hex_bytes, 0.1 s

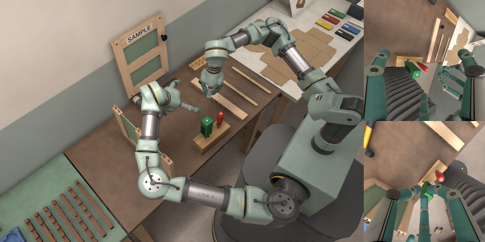R 90 923 726, -5 100 0, 75 3 -66, 16, tips 0 -17 146, 14 8 146, -14 8 147. L -35 893 661, 35 81 48, -6 -49 87, 142, tips 0 82 147, 72 -42 146, -72 -42 146. Base. Camera 1233, -3 84 54, 100 3 0

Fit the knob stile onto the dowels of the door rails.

7FB7FF800800800800E2C8008008008008008008008008008037FD7FE80080080000080080080080080080080080080080080B7F0
